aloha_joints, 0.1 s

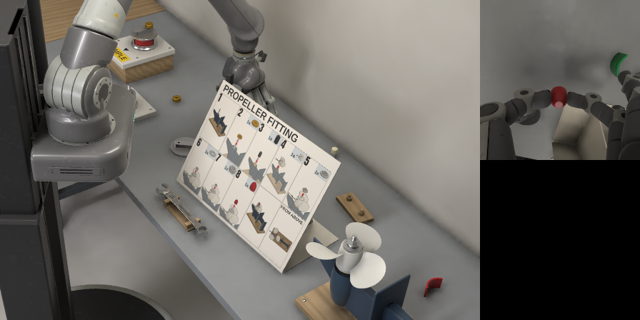R joints -65 41 -27 110 20 42 48, 436 351 103, 1 1 -100, 76 -65 0, 18, tips 0 -23 158, 30 95 176, 0 18 160, -30 99 175. Torso joints 823. Base. Camera 318 -1370 1308, 6 78 -62, 100 -3 5
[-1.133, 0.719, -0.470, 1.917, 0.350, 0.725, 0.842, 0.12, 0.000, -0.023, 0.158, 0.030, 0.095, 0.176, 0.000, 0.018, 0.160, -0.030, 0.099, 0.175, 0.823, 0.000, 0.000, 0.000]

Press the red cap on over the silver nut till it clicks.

[-1.102, 0.661, -0.522, 1.906, 0.275, 0.819, 0.822, 0.02, 0.000, -0.012, 0.151, 0.030, 0.095, 0.176, 0.000, 0.000, 0.150, -0.030, 0.097, 0.176, 0.823, 0.000, 0.000, 0.000]
